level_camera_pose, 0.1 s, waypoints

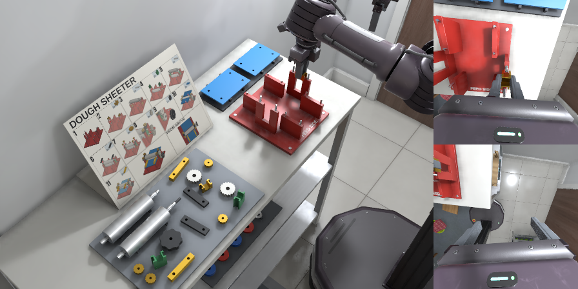R 511 948 1297, 0 100 0, 47 0 88, 110. L 271 1082 1184, 0 100 0, 64 0 77, 18. Base. Camera 1206, 0 77 63, 100 0 0
R628737574500600500547500588110 L568770546500600500564500577018 B500500500

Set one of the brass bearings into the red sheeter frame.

L568782546500600499563501577000
